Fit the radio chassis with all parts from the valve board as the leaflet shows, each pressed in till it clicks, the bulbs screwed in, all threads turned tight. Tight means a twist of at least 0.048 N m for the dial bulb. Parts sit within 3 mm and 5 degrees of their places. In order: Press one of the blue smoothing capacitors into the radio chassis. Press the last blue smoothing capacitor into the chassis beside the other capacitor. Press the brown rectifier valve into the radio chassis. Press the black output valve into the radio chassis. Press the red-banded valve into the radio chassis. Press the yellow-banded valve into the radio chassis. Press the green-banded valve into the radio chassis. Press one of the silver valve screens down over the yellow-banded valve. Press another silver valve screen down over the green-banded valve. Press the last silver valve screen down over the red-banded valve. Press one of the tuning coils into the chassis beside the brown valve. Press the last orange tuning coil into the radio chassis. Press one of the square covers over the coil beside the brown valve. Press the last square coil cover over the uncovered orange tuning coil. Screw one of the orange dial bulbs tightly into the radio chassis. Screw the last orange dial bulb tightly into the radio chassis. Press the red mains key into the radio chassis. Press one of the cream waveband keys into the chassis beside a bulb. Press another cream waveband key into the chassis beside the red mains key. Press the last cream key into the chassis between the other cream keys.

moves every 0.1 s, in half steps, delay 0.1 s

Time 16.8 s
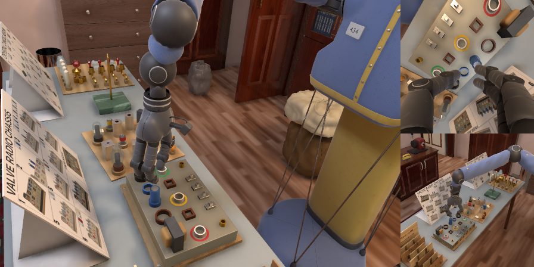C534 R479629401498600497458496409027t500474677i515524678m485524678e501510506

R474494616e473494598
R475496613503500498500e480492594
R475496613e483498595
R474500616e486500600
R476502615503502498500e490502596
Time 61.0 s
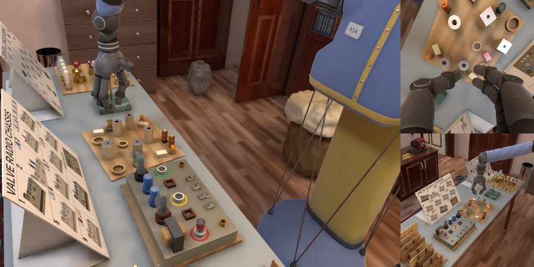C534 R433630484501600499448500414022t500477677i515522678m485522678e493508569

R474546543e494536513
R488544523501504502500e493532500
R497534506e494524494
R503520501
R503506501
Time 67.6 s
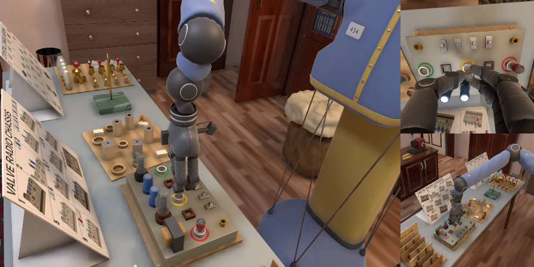C534 R496636397501600496534496406007t500485676i515514678m485515678e503508501

R503504501497500499500
R503504498
R503504498m500491497
R502504499
R503506501
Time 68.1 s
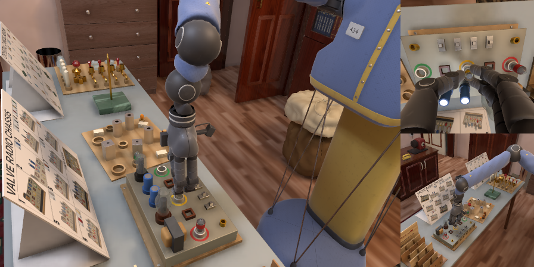C534 R496638396501600495534495406007t500485676i515514678m485515678e502509502

hold
Rt500511495i500491496m500490496
R502500499t500513494i500490496m500488495
Rt500514494i500489496m500487495
R503500501t500517492i500486494m500485494
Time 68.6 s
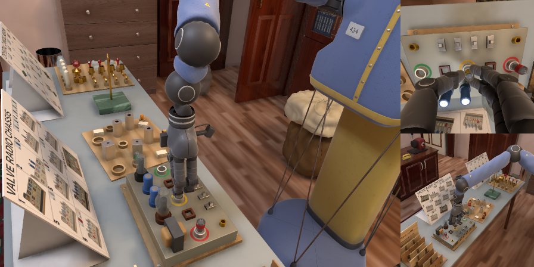C534 R495639397501600495534495406007t500485676i515514678m485515678e502510502

R504506502496500500500t500526486i500479490m500478490
R502512503490500499500t500528485i500477490m500476489
R502516503t500528485i500478490
R503518501m500476489
R503520498
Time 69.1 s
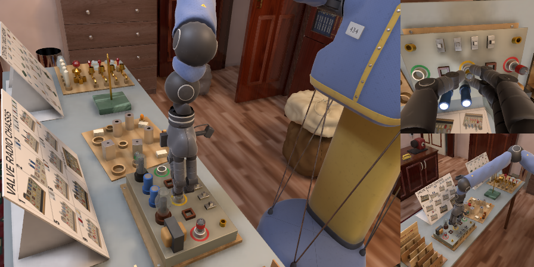C534 R495640397501599490534490406005t500486675i515513677m485514678e500512506

R503522498e500512493
hold
hold
R503506501
R503498501
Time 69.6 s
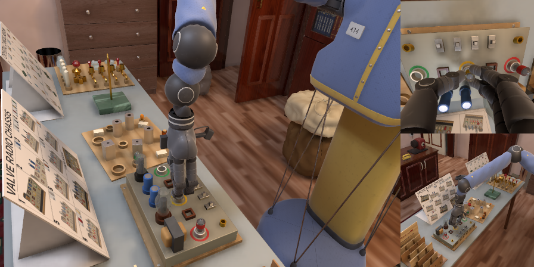C534 R495641397502600490534490406005t500486675i515513677m485514678e500512506

R503494498
R503492498
R504492500
Rt500525487i500480491m500479491
Rt500528485i500478490m500476489
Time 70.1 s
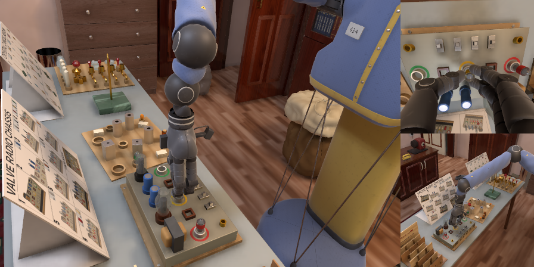C534 R495641397502600491534491406005t500486675i515513677m485514678e500512506

hold
Rt500522489i500483492m500482492
Rt500508497i500494498m500494498
Rt500499500i500501500m500501500
Rt500498500i500502500m500502500
Rt500497500i500503500m500503500
Rt500496499i500504499m500504499
Rt500495500i500505500m500504500
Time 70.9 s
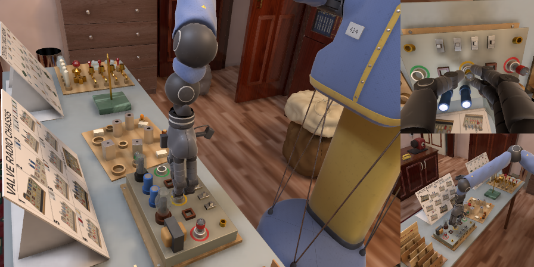C534 R496640397502600490534490406012t500483676i515517678m485518678e501511506

Ri500505500m500504499
R502496499t500497501i500503501m500502500
R502488499
R502474499
R503458501
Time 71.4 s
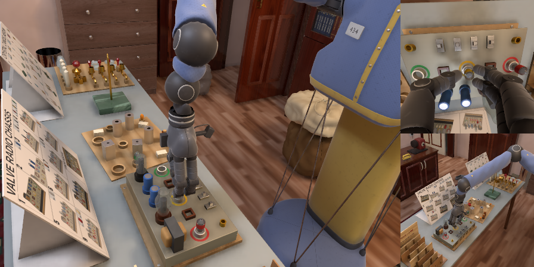C534 R496639397502600490534490406021t500478676i515522678m485522678e501511506

R500446504500498500500
R485442522503488501500e504462519
R467446542503478501500e502454529
R450462566504468500500e499460542
R438480581505460501500e495472547
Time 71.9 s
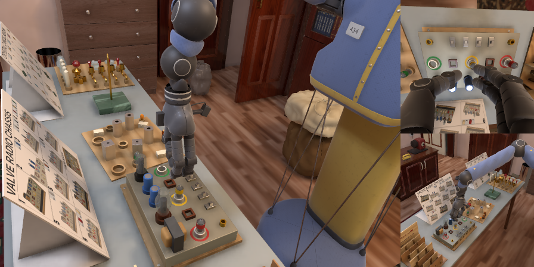C534 R490625404502600492545492411022t500478676i515522678m485522678e501498515

R432494587506456503500e494480545
R431502588506456503500e496480541
R432510587506456503500e490500543
R437518582505458504500e482522545
R443530574505462504500e482530540
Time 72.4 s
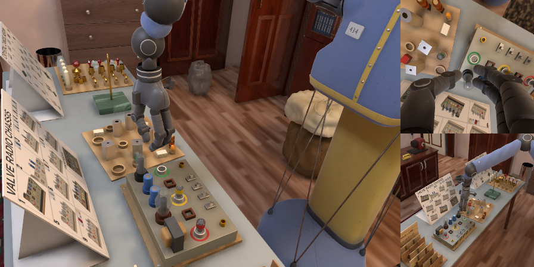C534 R473625427502600497575496434022t500478676i515522678m485522678e499494526

R454540561504470502500e479546533
R469546543504478502500e481550520
R481546527502486503500e488538507
R493538511
R500526504501498502500
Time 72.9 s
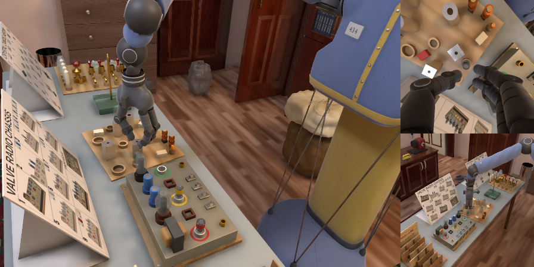C534 R461637442501600500590499456022t500478676i515522678m485522678e495504536

R503514501
hold
hold
hold
R503512498
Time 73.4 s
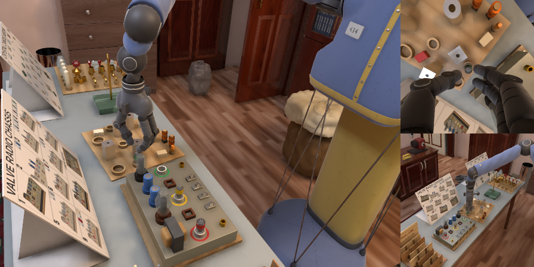C534 R461641443500600500590500457022t500478676i515522678m485522678e494506535

R502526496
R501532497e491542496
R502532499e489550504
R504526502e491542501
R504518500
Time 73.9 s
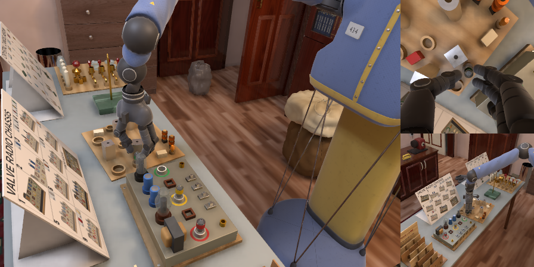C534 R460649442500600500590500457022t500478676i515522678m485522678e493513535

R502510499
R502504499
hold
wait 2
Rt500504500i500494500m500496500
hold
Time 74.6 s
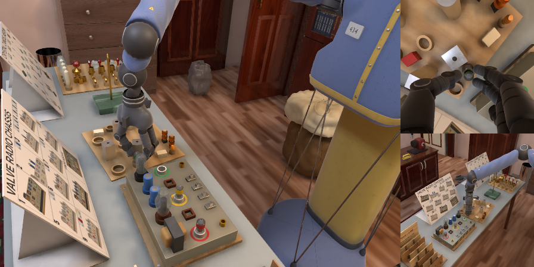C534 R460652442500600500590500457021t500478676i515522678m485522678e492516535

Rt500505500i500494500m500496500
Rt500505500i500494499m500496500
Ri500494499m500496500
Rt500499500i500499499m500496500
Rt500503499i500498499m500499500
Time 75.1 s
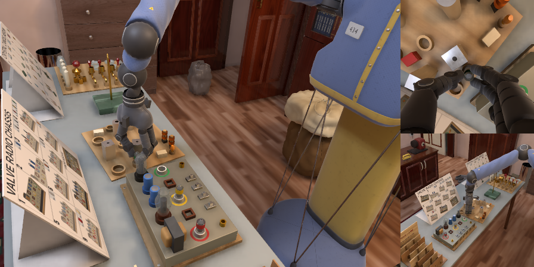C534 R460652442500600500590500457010t500483677i515515678m485516678e492516535

Rt500509496i500493497m500495498
Rt500515494i500489496m500492496
Rt500511496i500491497m500493497
R504490500
R504478500i500491497
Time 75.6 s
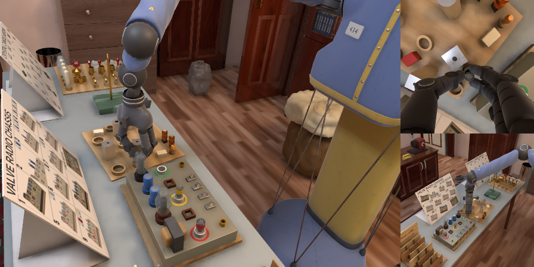C534 R460652442500600500590500457007t500485676i515514678m485515677e492516535

R503460498
R505444497
R521438484500506500500
R544442461500514500500
R562450444500520500500t500511495i500490496m500493497e511480459
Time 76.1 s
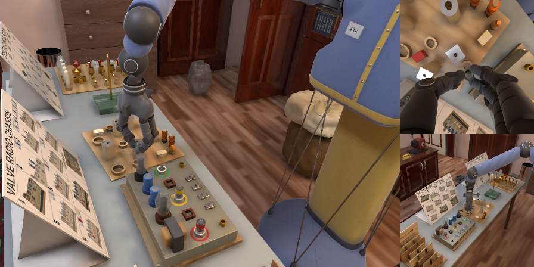C534 R463639440500600500589500454007t500485676i515514678m485515677e494509535

R572462436502524499500t500512495i500489496m500492497
R566478439502522499500t500514494i500487495m500491497
R556492449500518500500
R542504465500514500500
R524514482m500491496
